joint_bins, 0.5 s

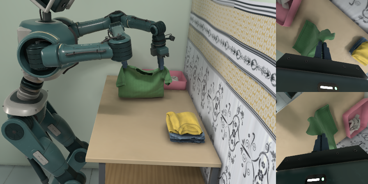R joints 99 8 -85 105 -97 79 -61, 389 106 215, 24 29 -93, 31 88 36, 2. L joints 105 16 -100 71 92 -91 -107, 575 97 215, 18 16 -97, 34 -94 -9, 4. Torso joints 341. Base. Camera 340 -1358 646, 8 93 -37, 100 -6 6

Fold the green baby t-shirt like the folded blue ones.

110 150 122 144 121 114 130 0 119 115 120 134 110 137 157 15 128 128 128 128
